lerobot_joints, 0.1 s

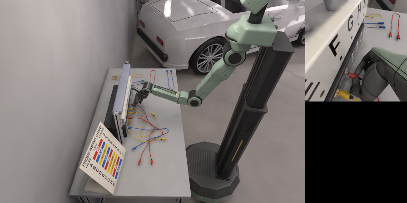R joints -2 19 85 -15 -79 92, 715 -6 862, 37 40 -84, 21 -92 -34, 0, tips 22 41 129, 24 67 132, 8 54 76, -13 52 67. Torso joints 702. Base. Camera 274 1068 1977, 19 -71 -68, -97 -24 -1
{"j1.pos": -1.6, "j2.pos": 18.6, "j3.pos": 85.1, "j4.pos": -14.6, "j5.pos": -78.6, "j6.pos": 91.5, "grip.pos": 0, "thumb_x.pos": 22.2, "thumb_y.pos": 41.4, "thumb_z.pos": 129.0, "index_x.pos": 24.5, "index_y.pos": 66.9, "index_z.pos": 131.6, "middle_x.pos": 8.2, "middle_y.pos": 54.1, "middle_z.pos": 75.6, "ring_x.pos": -13.5, "ring_y.pos": 51.9, "ring_z.pos": 67.4, "t1.pos": 702.1, "forward.pos": 0.0, "left.pos": 0.0, "turn_left.pos": 0.0}

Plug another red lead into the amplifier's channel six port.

{"j1.pos": -1.7, "j2.pos": 19.0, "j3.pos": 84.5, "j4.pos": -14.6, "j5.pos": -78.4, "j6.pos": 91.6, "grip.pos": 0, "thumb_x.pos": 23.8, "thumb_y.pos": 50.9, "thumb_z.pos": 124.9, "index_x.pos": 26.4, "index_y.pos": 57.0, "index_z.pos": 125.7, "middle_x.pos": 8.2, "middle_y.pos": 54.0, "middle_z.pos": 75.7, "ring_x.pos": -13.4, "ring_y.pos": 51.2, "ring_z.pos": 67.1, "t1.pos": 702.1, "forward.pos": -0.1, "left.pos": 0.0, "turn_left.pos": 0.0}
